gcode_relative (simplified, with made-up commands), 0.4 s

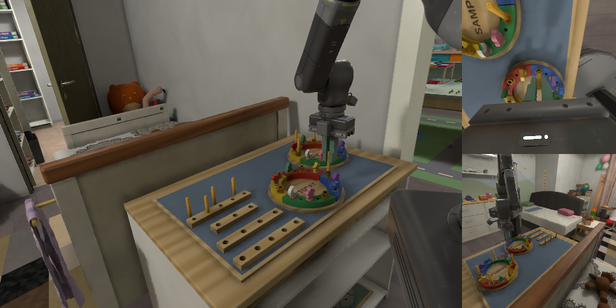R 494 219 97, 0 0 -100, -52 -86 0, 8. Base. Camera -276 232 439, 87 32 -39, 31 -95 -9

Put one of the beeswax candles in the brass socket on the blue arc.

G91 G1 X0.0 Y0.3 Z-8.9 A0.0 B0.0 C0.0 S0.0
